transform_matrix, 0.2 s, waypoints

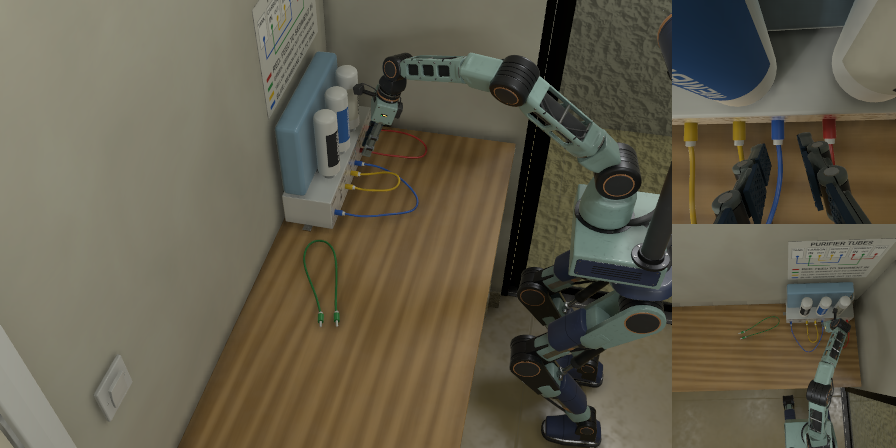R 691 -122 103, 31 6 -95, 22 -98 1, 30. Base. Camera 261 1495 1472, 23 -67 -71, -96 -26 -6
matrix: 0.924 0.218 0.314 0.691 0.210 -0.976 0.059 -0.122 0.319 0.012 -0.948 0.103; gripper: 0.030
base: 0.000 0.000 0.000

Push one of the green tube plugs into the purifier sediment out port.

matrix: 0.845 0.455 0.281 0.682 0.435 -0.890 0.134 -0.069 0.311 0.009 -0.950 0.099
